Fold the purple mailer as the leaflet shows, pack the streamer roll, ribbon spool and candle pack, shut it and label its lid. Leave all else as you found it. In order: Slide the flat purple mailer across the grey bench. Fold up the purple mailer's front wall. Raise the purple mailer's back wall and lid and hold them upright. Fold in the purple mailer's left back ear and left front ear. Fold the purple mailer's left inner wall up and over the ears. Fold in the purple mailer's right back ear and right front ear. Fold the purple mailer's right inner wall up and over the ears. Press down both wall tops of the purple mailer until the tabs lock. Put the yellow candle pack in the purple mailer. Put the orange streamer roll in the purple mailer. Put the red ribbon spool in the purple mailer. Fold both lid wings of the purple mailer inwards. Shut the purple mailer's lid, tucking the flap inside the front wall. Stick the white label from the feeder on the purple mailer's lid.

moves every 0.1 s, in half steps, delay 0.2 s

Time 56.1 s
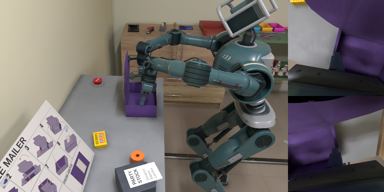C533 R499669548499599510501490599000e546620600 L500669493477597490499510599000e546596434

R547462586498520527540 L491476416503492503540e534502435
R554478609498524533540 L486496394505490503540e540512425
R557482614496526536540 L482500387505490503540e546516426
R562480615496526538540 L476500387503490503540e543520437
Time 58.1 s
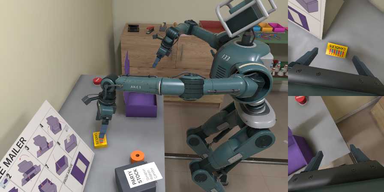C533 R519656586462591514533500594086e577617643 L455667445473596493474500596110e543609432

L497564503500500500493
L500544502
L500528500
L500512500
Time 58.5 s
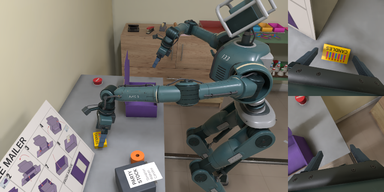C533 R519656586462591514533500594086e577617643 L454682446474596493475500597105e541617435

L500504500
hold
hold
L500500500500500500485
hold
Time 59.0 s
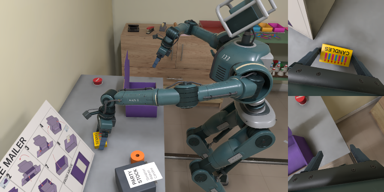C533 R519656586462591514533500594086e577617643 L454686446474596493475500597103e541619435

hold
hold
L500500500500500500497
hold
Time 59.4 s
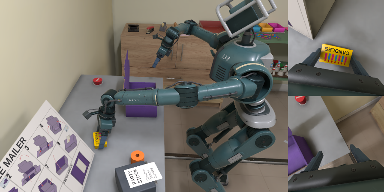C533 R519656586462591514533500594086e577617643 L454686446474596493475500597089e541619435

L500498500
L500488500
L500474500
L500446500e504468499
L500430500e504460501
